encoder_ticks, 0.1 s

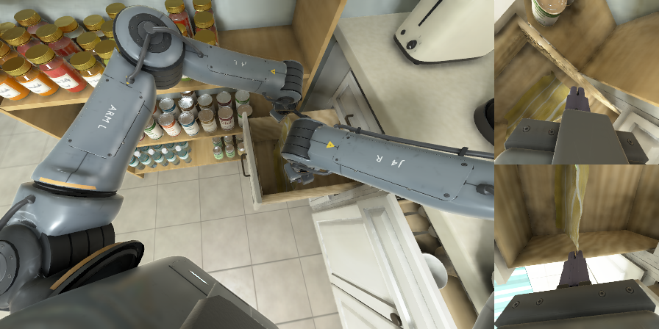R joints 115 1 -123 101 -67 14 -45, 449 -44 727, 11 -21 -97, 76 -62 22, 2. L joints 105 16 -123 80 -56 -7 -131, 662 132 725, 45 7 -89, 86 -29 41, 2. Torso joints 422. Base. Head 31 69. Camera 208 29 1289, 31 19 -93, 52 -85 0
3353,2058,651,3202,1284,2202,1540,2,3240,2231,647,2955,1414,1969,554,2,422,0,0,2048,2405,2831

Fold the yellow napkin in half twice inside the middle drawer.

3339,2063,624,3180,1292,2196,1501,0,3214,2211,648,2922,1441,1953,558,0,422,0,0,2048,2405,2831
